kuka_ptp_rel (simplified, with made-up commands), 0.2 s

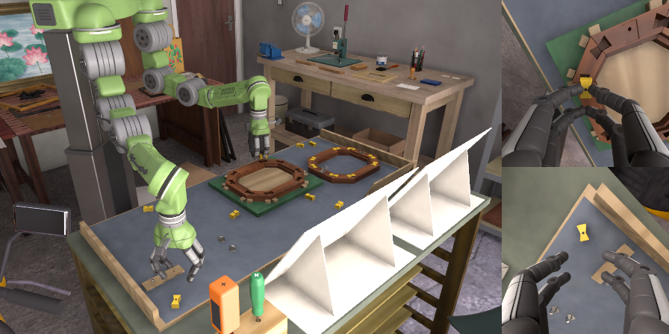R joints 51 31 45 21 139 120 -92, 437 -634 952, -1 2 -100, -100 -1 1, 49, tips 18 -33 146, 18 33 147, -18 33 146, -18 -32 146. L joints -22 2 66 39 129 136 -91, 526 17 963, 0 -1 -100, 47 -88 1, 5, tips 18 10 146, 18 -10 146, -18 -5 144, -18 5 144. Torso joints 773. Base. Camera 758 -1353 1633, -17 87 -46, 98 18 -2

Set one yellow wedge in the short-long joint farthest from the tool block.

R: PTP_REL {A1 1.18, A2 5.31, A3 -7.00, A4 -1.25, A5 2.37, A6 -4.75, A7 0.56}
R: GRIP(50.1)
L: PTP_REL {A1 0.05, A2 -0.05, A3 0.00, A4 0.04, A5 0.05, A6 -0.04, A7 -0.02}
L: GRIP(0.0)
